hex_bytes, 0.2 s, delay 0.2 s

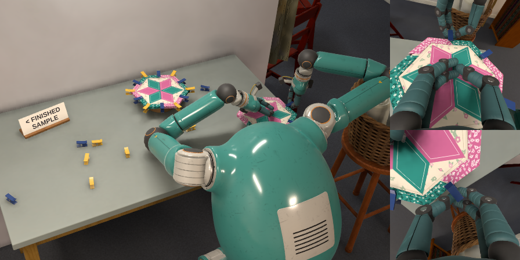R 450 1311 1628, -4 99 11, 4 -11 99, 0, tips 0 -6 145, 12 12 148, -12 4 145. L 349 1298 1569, 77 56 31, 45 -12 -89, 0, tips 0 10 143, 12 -2 146, -12 2 141. Base. Camera 2182, 3 67 74, 100 -5 0

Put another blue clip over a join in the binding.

800800800800800800FFF800800800800800800800800800800800800800800800FFF8007F47FE800800800800800800800800800
